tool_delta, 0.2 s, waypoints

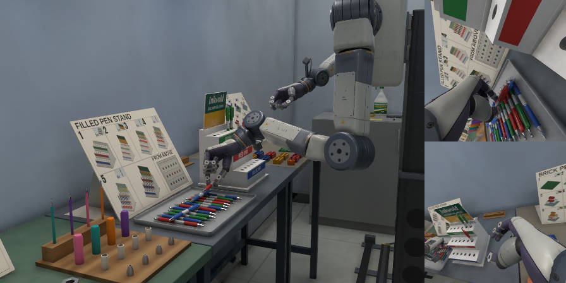R 266 149 1664, -39 57 -73, -85 8 51, 30, tips 15 24 124, 24 69 126, 7 69 125, -10 40 66, -22 39 60. L -3 339 1232, -25 83 -50, 91 4 -40, 1, tips 15 -35 124, 16 -57 125, 7 -43 69, -10 -41 61, -22 -40 56. Base. Camera 1221, 0 17 99, 100 1 0

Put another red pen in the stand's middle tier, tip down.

R500500500500499500501t500499501m500500500r500500500l500500500 L516500383503552473499t500497499i501504499m500500501r500500501l500500500 B500501500
